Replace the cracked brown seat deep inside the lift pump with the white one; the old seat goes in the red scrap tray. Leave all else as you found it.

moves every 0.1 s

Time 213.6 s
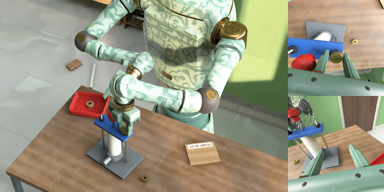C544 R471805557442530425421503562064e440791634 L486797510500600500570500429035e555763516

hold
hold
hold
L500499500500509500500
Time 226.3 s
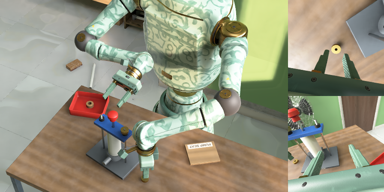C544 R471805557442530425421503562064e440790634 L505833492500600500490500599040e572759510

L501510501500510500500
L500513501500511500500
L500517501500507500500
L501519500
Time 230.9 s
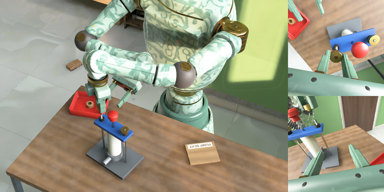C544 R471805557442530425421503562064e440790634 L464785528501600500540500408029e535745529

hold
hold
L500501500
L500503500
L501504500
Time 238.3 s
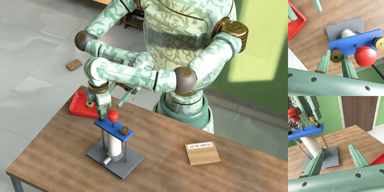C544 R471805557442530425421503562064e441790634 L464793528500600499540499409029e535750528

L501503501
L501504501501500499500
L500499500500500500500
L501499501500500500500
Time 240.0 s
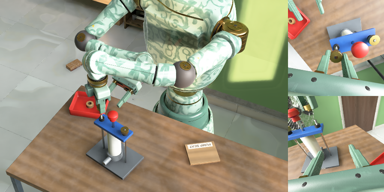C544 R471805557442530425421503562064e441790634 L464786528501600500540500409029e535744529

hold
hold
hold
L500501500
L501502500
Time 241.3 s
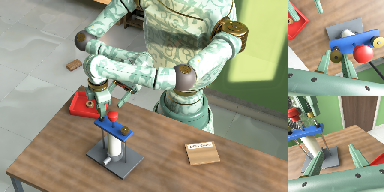C544 R471805557442530425421503562064e440790634 L465791528501600500540500409029e535748528

L500504500
L500504501
L500505501
L501505500
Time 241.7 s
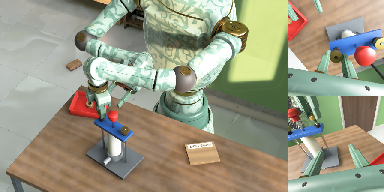C544 R471805557442530425421503562064e440790634 L464793528501600500540500409029e535749528

L501505500
L500505501
L501499501500500500500
hold
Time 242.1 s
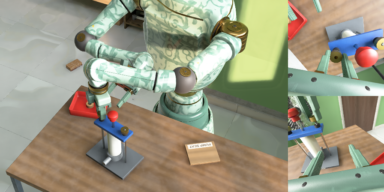C544 R471805557442530425421503562064e440790634 L464794528501600500540500409029e535750528

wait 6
L500501501
L500502501
L501503501
L501504501
L500499500
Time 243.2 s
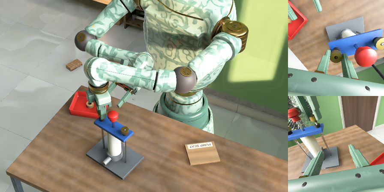C544 R471805557442530425421503562064e440790634 L464793528500600500540500409029e536750528

L501499501
hold
hold
hold
hold
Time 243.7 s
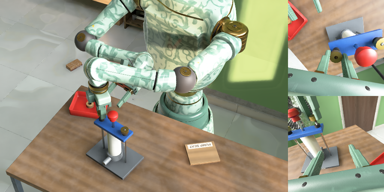C544 R471805557442530425421503562064e440790634 L464793528501600500540500409029e535750528

L501494501
L501489501
L500486500500500499500
L500487500
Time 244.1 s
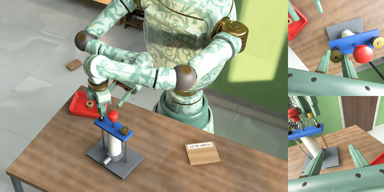C544 R471805557442530425421503562064e440790634 L465790528501600500540500409029e535747528

L500488501
L501490501
L501493500
L500496500
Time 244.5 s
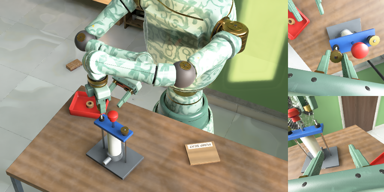C544 R471805557442530425421503562064e441790634 L465786528502600500540500409029e535744529

hold
hold
hold
L501500500
L500502500
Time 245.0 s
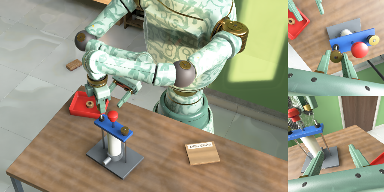C544 R471805557442530425421503562064e440790634 L464786528502600500540500409029e535744529

L500504500
L500504501
L500504500
L500505500
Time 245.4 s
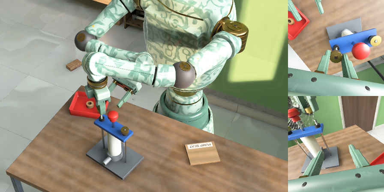C544 R471805557442530425421503562064e440790634 L464787528502600500540500409029e534745529

L500505500
L500505501
L501505501
L501505501
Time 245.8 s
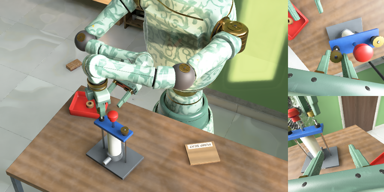C544 R471805557442530425421503562064e440790634 L464790528502600500540500409029e535747529

L500504500
L500504500
L500505500
L501505501
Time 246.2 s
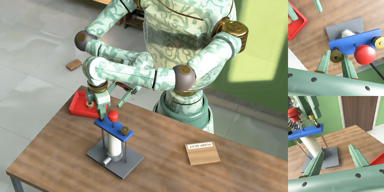C544 R471805557442530425421503562064e440790634 L464793528502600500540500409029e535748529

L501505501
L500505500
L500505500501500500500
L500505501
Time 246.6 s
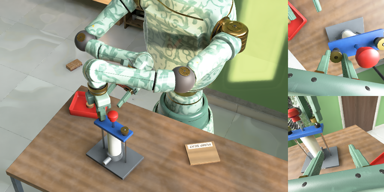C544 R471805557442530425421503562064e440790634 L464795528502600501540500409029e535750529

L501503501
L501499500
L501499501
hold
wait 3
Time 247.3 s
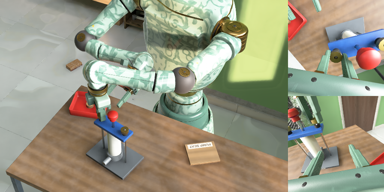C544 R471805557442530425421503562064e440790634 L464796527502600501540500409029e535751529

L501499501500504500500
L501499501500523500500
L501499501500543500500
L501499501500553501500
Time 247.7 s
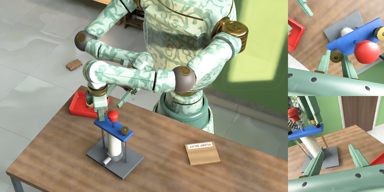C544 R471805557442530425421503562064e441790634 L464796527502600501518500402029e535749528

L501499501501555501500
L501499501501556500500
L501499501501555500500
L501499501501554500500
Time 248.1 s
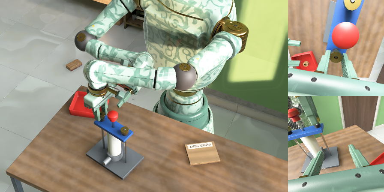C544 R471805557442530425421503562064e441790634 L464796528501600501433501426029e536746528

L501499501500555500500
L501499501500555500500
L501500501501554500500
L501500501501555500500
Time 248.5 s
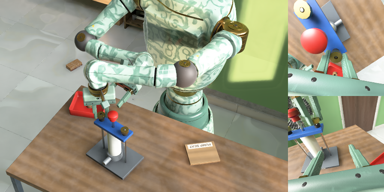C544 R471805557442530425421503562064e441790634 L464796528501600500401501489029e536743528

L501500500501555500500
L500500501500555500500
L500500501500554500500
L500500501501554500500e499499501
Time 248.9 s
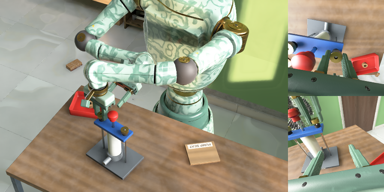C544 R471805557442530425421503562064e441790634 L464796528502600500432501573029e536740529

L500500501501554500500
L500500501501555500500
L500500501501555501500
L500500501501555501500
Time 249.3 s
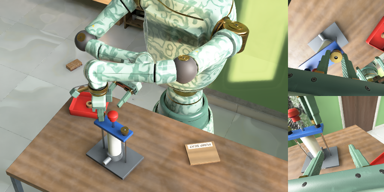C544 R471805557442530425421503562064e441790634 L464796527501600500506500600029e536738529

L500500501501555500500
L500500501501554500500
L500500501502555500500
L500500501502555500500
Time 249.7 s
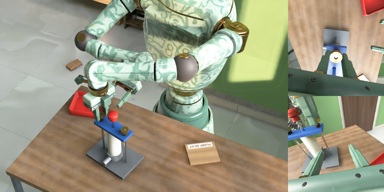C544 R471805557442530425421503562064e441790634 L464796527501600500577499563029e536737529

L500500501501555500500
L501500501501555500500
L501500501501555500500
L501500501501555500500
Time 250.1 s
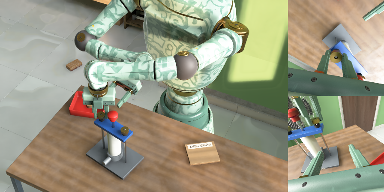C544 R471805557442530425421503562064e440790634 L464796527501600501599499486029e536735530

L501500501500551500500
L501500501500532500500
hold
hold
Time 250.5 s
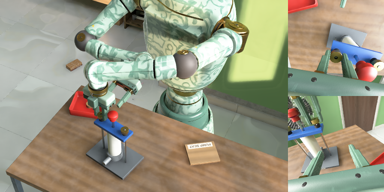C544 R471805557442530425421503562064e440790634 L464796527501600500581499441029e535734530

hold
L501499501500500500500
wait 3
L501499501500499500510
L501499501500499500506
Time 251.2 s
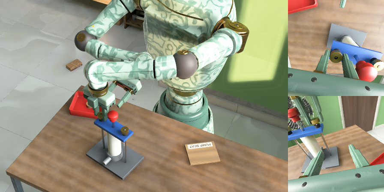C544 R471805557442530425421503562064e441790634 L464796527501600500580499441031e535734530

hold
hold
L500500499500492500500
L500500500500471500500
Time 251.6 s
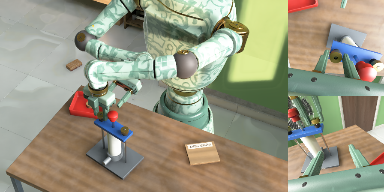C544 R471805557442530425421503562064e441790634 L464796527501600500583499445035e535734530

L500500501500453500500
L501500501500445499500
L501500500500445499500
L500499500499446500500
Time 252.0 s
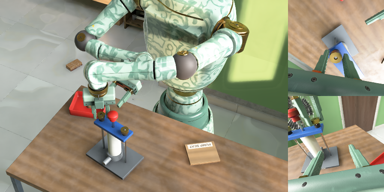C544 R471805557442530425421503562064e441790634 L464796528502600501598498517035e535735530

L500499500499445500500
L501499501499445500500
L501500501499446500500
L500500500499446500500
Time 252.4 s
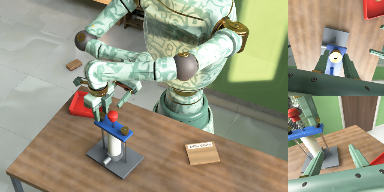C544 R471805557442530425421503562064e441790634 L464796528501600501554499584035e536736529

L500499500500446500500
L500499501500445500500
L501500501499445499500
L501500501499446499500e500507499
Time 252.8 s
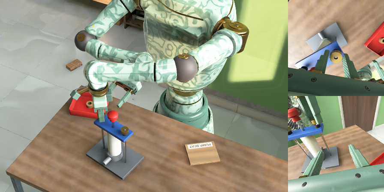C544 R471805557442530425421503562064e441790634 L464796528502600501475499597035e536737529

L500499500499445500500
L500499500499445500500
L501500500499445500500
L500500501499446500500
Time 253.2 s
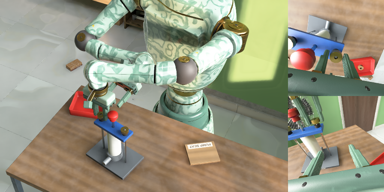C544 R471805557442530425421503562064e441790634 L464796528501600501412501547035e536740528

L500499500500446500500
L500499500500445500500
L501500500499445499500
L501500501499445499500
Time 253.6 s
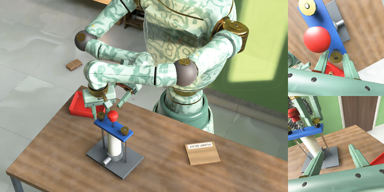C544 R471805557442530425421503562064e441790634 L464796527502600501405502468035e536742528

L500499501500446500500
L500499500500446500500
L501500500499446500500
L501500501499445500500e499510499
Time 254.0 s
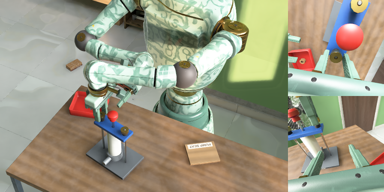C544 R471805557442530425421503562064e441790634 L464796527501600501459501409035e536744528

L501499501500445499500
L500500500500445499500
L500499500499454500500
L500500501499476500500
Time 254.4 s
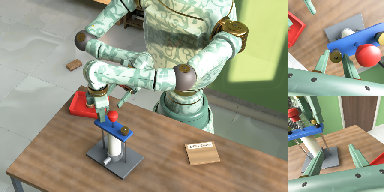C544 R471805557442530425421503562064e441790634 L464796527502600501528500404035e535748528

L501499501500493500500
hold
hold
L500500500500500500491
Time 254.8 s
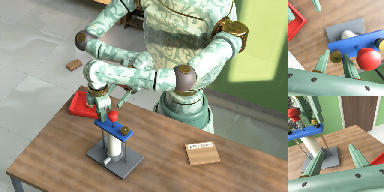C544 R471805557442530425421503562064e441790634 L464796528502600501541500409035e535748528

hold
hold
hold
L500500500500509500496
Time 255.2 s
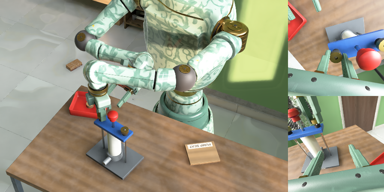C544 R471805557442530425421503562064e441790634 L464796528502600501541500409029e535748528

L500500500500530500500
L500500500501547500500
L500500500501554501500
L500500500501555501500
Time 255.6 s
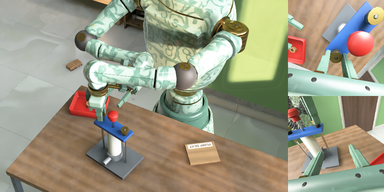C544 R471805557442530425421503562064e441790634 L464796527502600501482501402029e536745528

L500500499501555500500
L500500500501554500500
L500500500501554500500
L500500500501555500500
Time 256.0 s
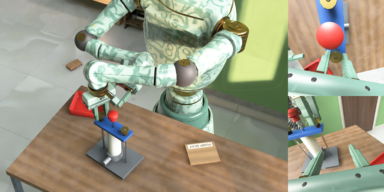C544 R471805557442530425421503562064e441790634 L464796527502600501415502447029e536742528

L500500500501555500500
L500500500500555500500
L500500500500555501500
L500500500501555501500
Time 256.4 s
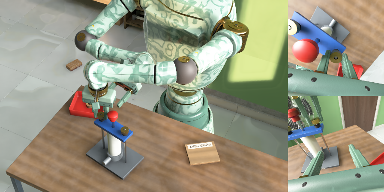C544 R471805557442530425421503562064e441790634 L464796527501600500403501526029e536740529

L500500500501555500500
L500500500501554500500
L500500500501554501500
L500500500501554501500
